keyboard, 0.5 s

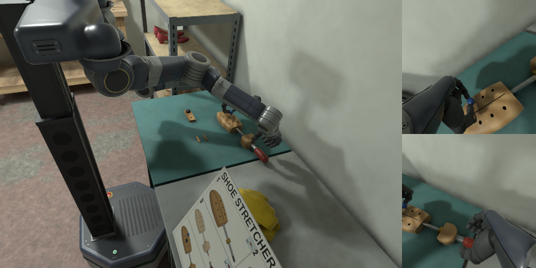R 267 668 751, -31 90 30, 89 16 43, 41, tips 15 18 124, 21 74 125, 4 75 125, -13 75 121, -28 77 110. L 175 708 988, 0 100 0, -89 0 -45, 5, tips 18 -32 107, 18 -60 108, 6 -45 62, -10 -42 56, -22 -42 51. Base. Camera 1556, 3 65 76, 100 -4 0

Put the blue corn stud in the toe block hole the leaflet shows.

L> f2 x5
